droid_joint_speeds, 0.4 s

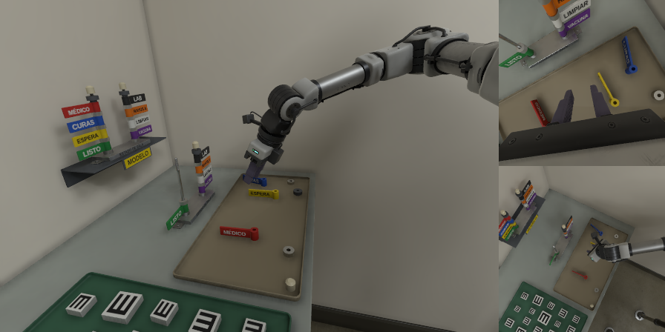R joints 52 100 -102 123 -110 59 58, 733 88 99, 41 16 -90, 35 -94 -1, 32. Torso joints 658. Camera 256 467 381, 73 -57 -38, -63 -78 -5

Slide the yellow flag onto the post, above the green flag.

[0.51, -0.02, -0.12, -0.01, 0.36, -0.35, -1.25, 0.71, 0.000]
